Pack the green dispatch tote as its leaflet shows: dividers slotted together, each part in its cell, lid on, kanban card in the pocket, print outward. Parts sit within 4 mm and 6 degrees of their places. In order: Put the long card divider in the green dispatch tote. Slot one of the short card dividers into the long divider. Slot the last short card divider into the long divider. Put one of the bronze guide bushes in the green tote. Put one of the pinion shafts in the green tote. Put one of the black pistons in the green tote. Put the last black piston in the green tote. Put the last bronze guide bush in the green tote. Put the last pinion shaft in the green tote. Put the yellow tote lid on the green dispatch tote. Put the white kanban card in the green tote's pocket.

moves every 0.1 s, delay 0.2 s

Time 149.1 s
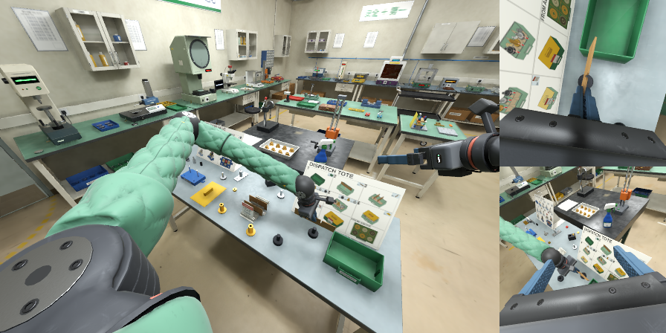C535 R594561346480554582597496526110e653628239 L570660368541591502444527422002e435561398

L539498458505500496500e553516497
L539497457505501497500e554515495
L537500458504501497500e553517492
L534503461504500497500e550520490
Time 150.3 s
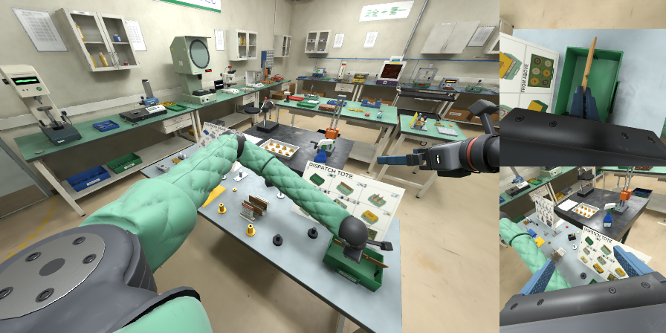C535 R594561346480554582597496526110e652628239 L601665334550586513447542427002e476577394

L498498499
hold
hold
L498498500
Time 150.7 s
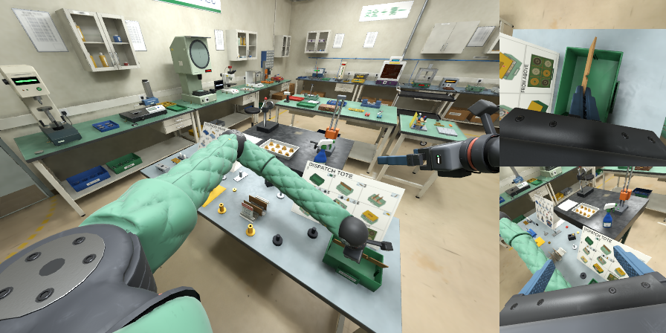C535 R594561346480554582597496526110e652628239 L601665334550586513447542427002e475577394

hold
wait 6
L499500499
L499502500
L499503500
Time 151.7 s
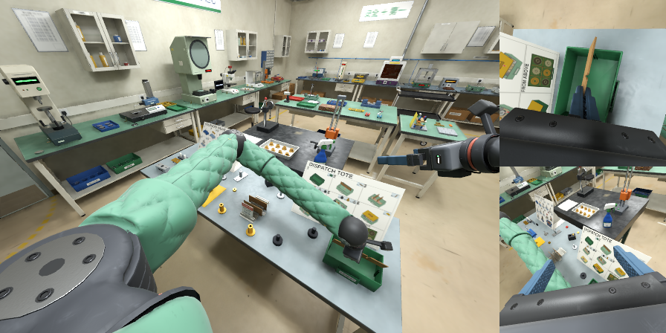C535 R594561346480554582597496526110e652628239 L601665334550586513447542427002e475577394

L498504500
L498504500
L499504500
L499503500
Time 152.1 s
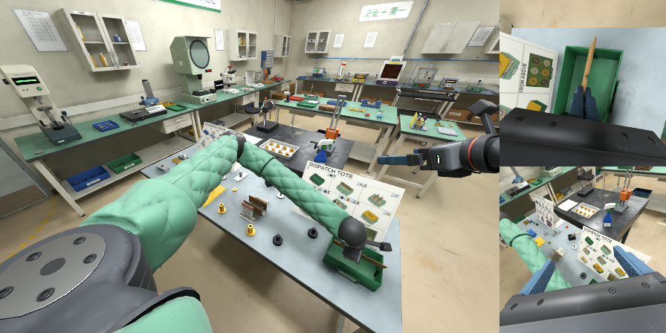C535 R594561346480554582597496526110e652628239 L601666335550586513446542427002e475578394

L499504500
L499504500
L499503499
L498502499
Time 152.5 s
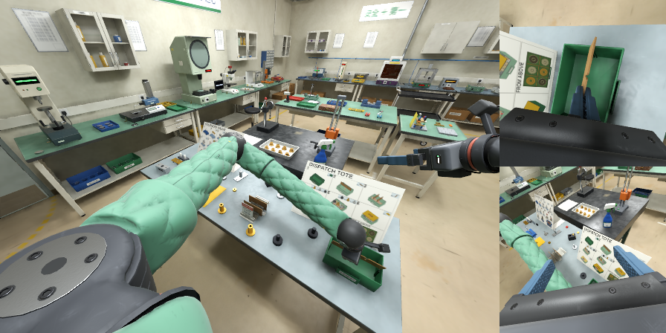C535 R594561346480554582597496526110e652628239 L601669335550586513447542427002e475579394

L498501499
L499501499
L499500499
L499500499
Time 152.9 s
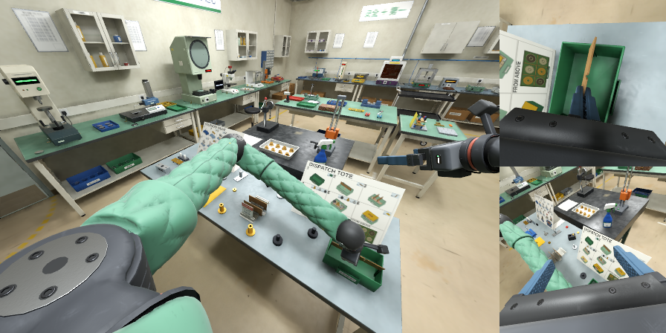C535 R594561346480554582597496526110e652628239 L601670335550586513447542427002e475581394

L498500499
hold
L498499499
L498499499499500501500
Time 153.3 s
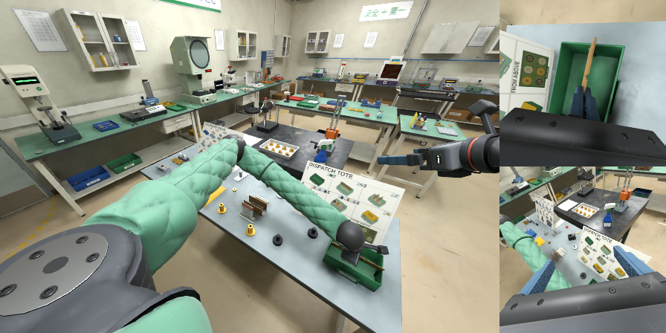C535 R594561346480554582597496526110e652628239 L601671335550586513447542427002e475581394

L499499500495500504500e506491500
L500499501492500506500
L500499501491500507500
L500499501491500507500
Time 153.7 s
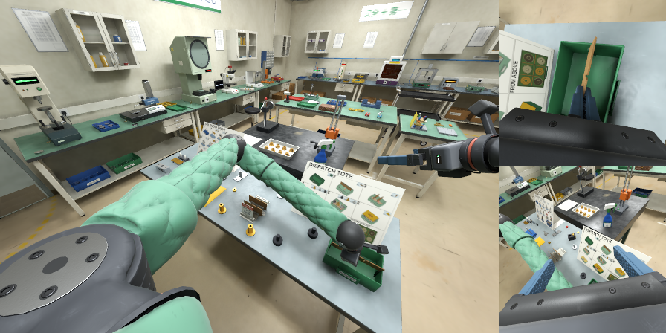C535 R594561346480554582597496526110e652628239 L601671335547588509445537425002e476578394

L500499501491500507500
L501499502491500506500
L501500502491500506500
L500501502492500506500
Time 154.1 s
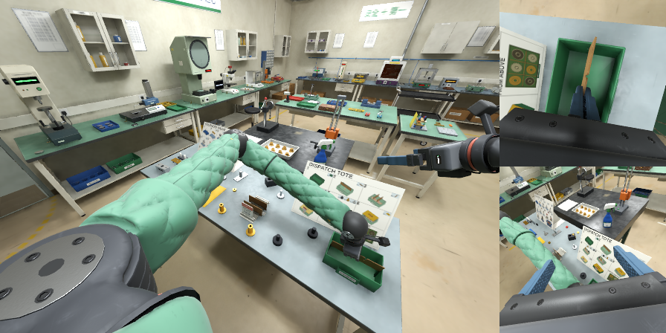C535 R594561346480554582597496526110e652628239 L601671335539592499443523422002e477576394

L500501502493500505500
L500501502493500505500e506503498
L500502502494500504500
L500503501496500503500
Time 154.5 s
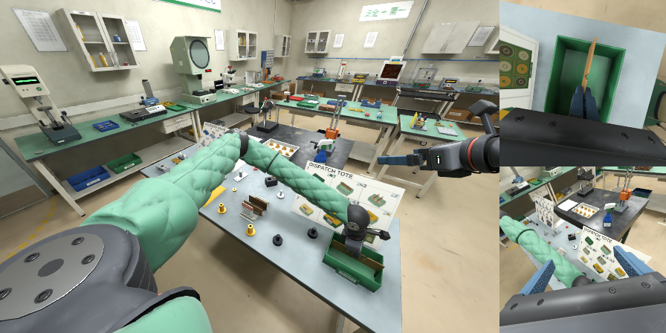C535 R594561346480554582597496526110e652628239 L602672336530594486441507419002e479575394

L499504500497500502500
L499504500
L499504500
L499504500
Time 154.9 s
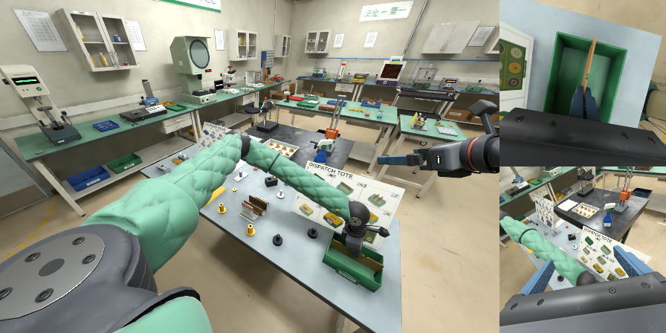C535 R594561346480554582597496526110e652628239 L603674337526595481441500419002e480576393

L498504500
L498504500
L499504500
L499504499
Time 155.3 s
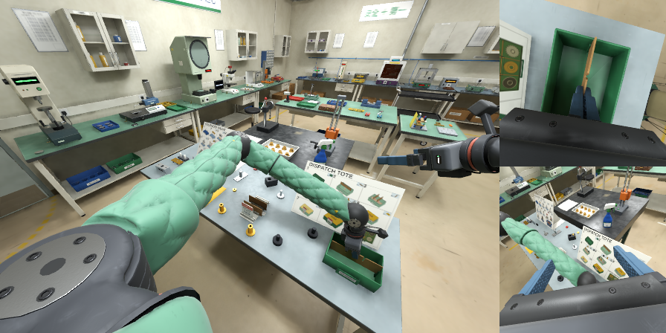C535 R594561346480554582597496526110e652628239 L602677337526595480441499419002e480578393

L499505499
L499505499
L498505500
L498504500
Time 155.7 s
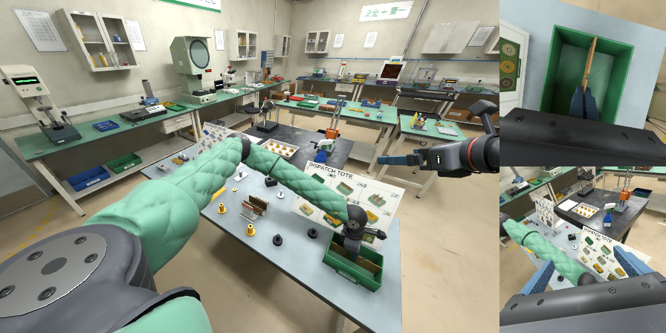C535 R594561346480554582597496526110e652628239 L603679337526595481441500419002e480580393

L498504500
L499503499
hold
hold
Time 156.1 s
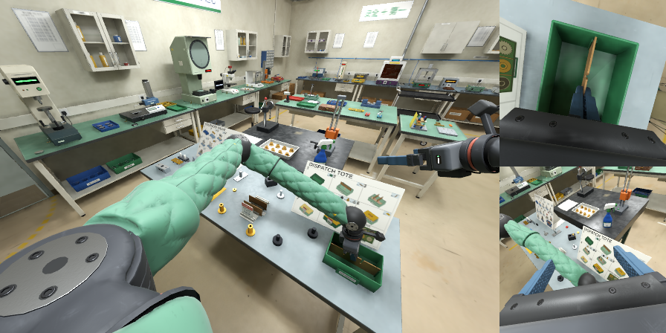C535 R594561346480554582597496526110e652628239 L602681337526595480441499419002e480581392

L499499500500500500515
hold
hold
hold
L498497499
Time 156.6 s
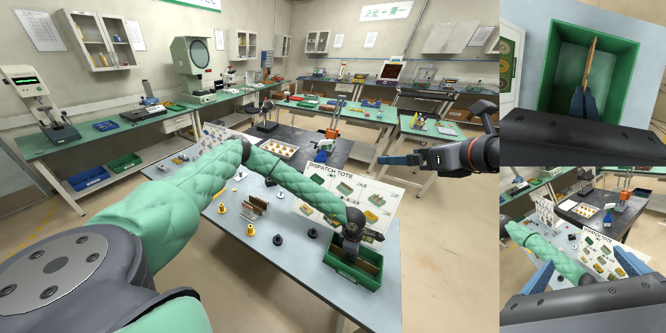C535 R594561346480554582597496526110e652628239 L603682337526595480441499419012e480581392

L498484499e502492501
L497470501501500500507
L488465508
L476469518500499500500
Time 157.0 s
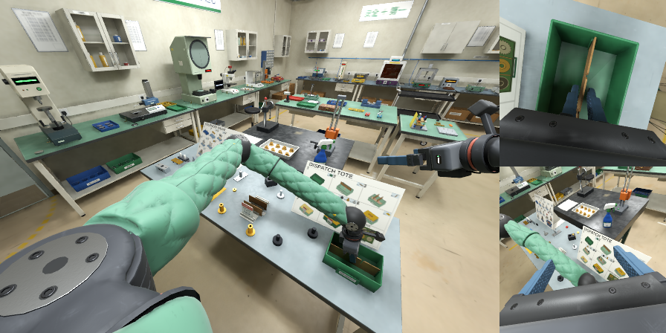C535 R594561346480554582597496526110e652628239 L602678337526595480441500419024e479577393

L465481527
L459491532e456494508
L457498533e456496506
L457499534e456498504
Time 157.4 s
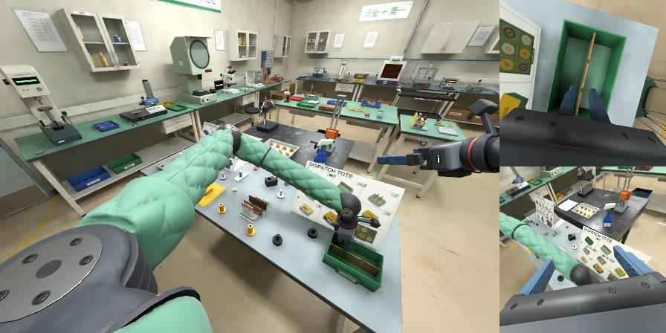C535 R594561346480554582597496526110e652628240 L592668346526595481442500419024e463571397

L458499533e456500502
L458498533e455498501
L458498533e457499499
L457499534e456498498
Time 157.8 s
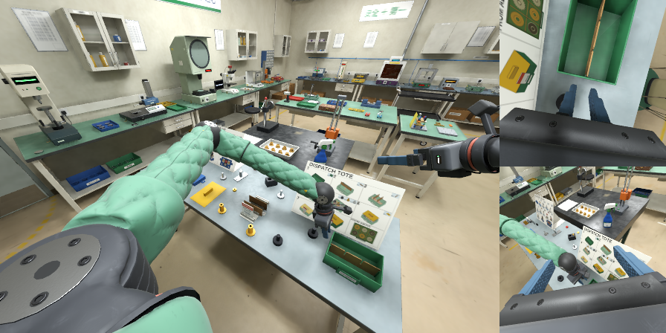C535 R594561346480554582597496526110e653629239 L577668358526595481442500419024e448570398

L457497534e458498496
L457498534e460498495
Re499500498 L458498533
L457499533
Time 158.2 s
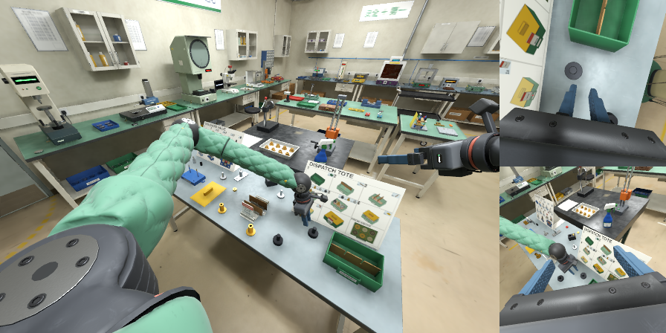C535 R594560346480554582597496526110e653628239 L557667374526595481442500419024e423566396

L458497533
L458499533
L458498533
L459498532
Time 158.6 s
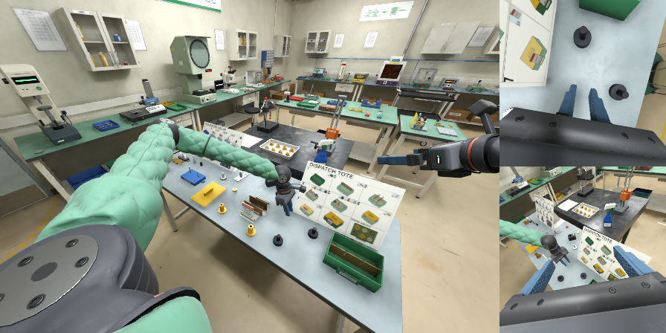C535 R594561346480554582597496526110e653628239 L539667389526595481442500419024e406566392

L458498533e473497490
L459498533501499500500
L459497533
L458498532
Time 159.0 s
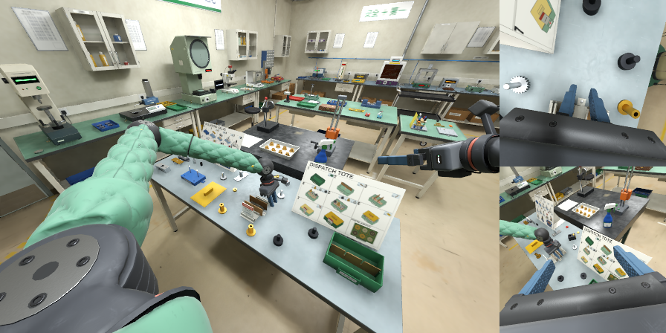C535 R595561346480554582597496526110e654628239 L524667401526595481442500419024e395565388

L459497532
L463498529e489500494
L470498524
L480498515
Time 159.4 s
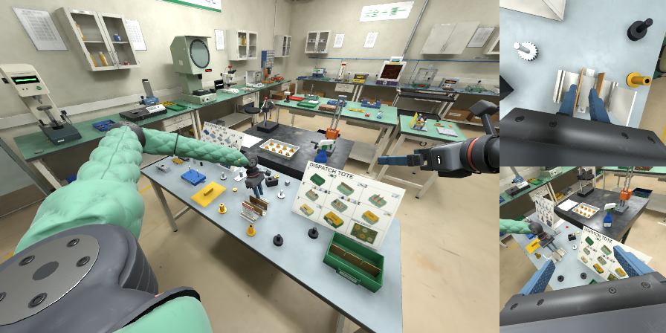C535 R595561346480554582597496526110e654628238 L504667417527595482442500418024e381565381

L489499507
L496498502
hold
hold
